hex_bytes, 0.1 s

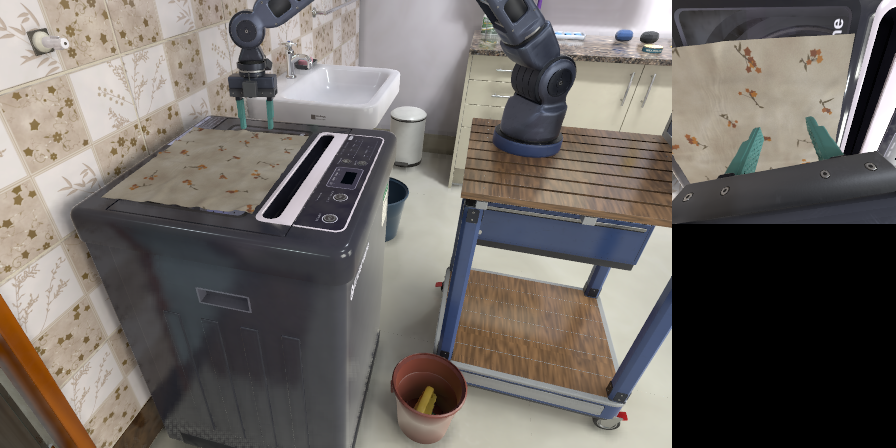R -209 399 1049, -1 100 -7, 100 1 -5, 60. Camera 1391, -1 56 83, 100 1 0

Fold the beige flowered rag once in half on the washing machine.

6DC80B7B880D83A764857
